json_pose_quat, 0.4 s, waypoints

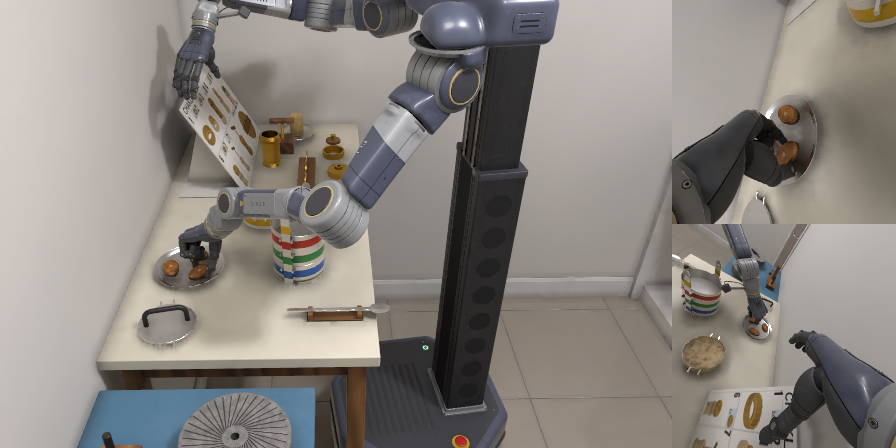R 525 -318 321, 0 1 -100, 42 91 0, 96, tips 13 -27 114, 21 121 114, 4 122 116, -13 122 113, -28 116 93. L 561 30 20, 20 18 -96, -63 78 2, 17, tips 15 -25 124, 16 -69 125, 6 -44 66, -10 -41 59, -21 -40 53. Base. Camera 407 1164 883, -12 -82 -56, -99 14 -1
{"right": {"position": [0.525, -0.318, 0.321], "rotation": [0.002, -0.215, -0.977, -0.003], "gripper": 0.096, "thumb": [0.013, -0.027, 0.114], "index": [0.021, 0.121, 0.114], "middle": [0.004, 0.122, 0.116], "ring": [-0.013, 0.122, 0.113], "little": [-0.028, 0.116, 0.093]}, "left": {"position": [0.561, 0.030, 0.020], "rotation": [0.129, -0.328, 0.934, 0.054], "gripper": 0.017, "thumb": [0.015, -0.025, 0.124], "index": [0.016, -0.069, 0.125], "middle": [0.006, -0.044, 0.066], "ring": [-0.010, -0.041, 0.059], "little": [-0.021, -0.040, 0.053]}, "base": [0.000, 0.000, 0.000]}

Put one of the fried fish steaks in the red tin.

{"right": {"thumb": [0.015, -0.028, 0.114], "index": [0.022, 0.121, 0.115], "little": [-0.028, 0.118, 0.091]}, "left": {"position": [0.561, 0.031, 0.050], "rotation": [0.128, -0.335, 0.932, 0.055], "gripper": 0.002, "thumb": [0.016, -0.032, 0.123], "index": [0.016, -0.063, 0.124], "middle": [0.006, -0.045, 0.064], "ring": [-0.010, -0.042, 0.057], "little": [-0.021, -0.041, 0.052]}}
